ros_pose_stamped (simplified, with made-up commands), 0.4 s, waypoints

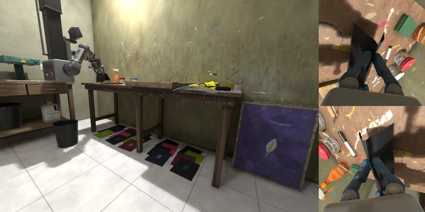R 467 -62 853, 44 0 -90, -90 0 -44, 2. L 467 53 853, 44 0 -90, 90 0 44, 1. Base. Camera -572 -1565 770, 84 50 -20, 52 -85 3
right_pose: {position: {x: 0.4671, y: -0.0624, z: 0.8529}, orientation: {x: -0.688, y: 0.689, z: -0.160, w: 0.160}}
right_gripper: {position: 0.0019}
left_pose: {position: {x: 0.4666, y: 0.0526, z: 0.8532}, orientation: {x: 0.691, y: 0.688, z: 0.158, w: 0.159}}
left_gripper: {position: 0.0015}
base: {forward: 0.0000, left: 0.0000, turn_left: 0.000}

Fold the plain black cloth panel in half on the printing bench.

right_pose: {position: {x: 0.4852, y: -0.0623, z: 0.8477}, orientation: {x: -0.654, y: 0.657, z: -0.265, w: 0.267}}
right_gripper: {position: 0.0049}
left_pose: {position: {x: 0.4847, y: 0.0525, z: 0.8481}, orientation: {x: 0.657, y: 0.654, z: 0.266, w: 0.267}}
left_gripper: {position: 0.0000}
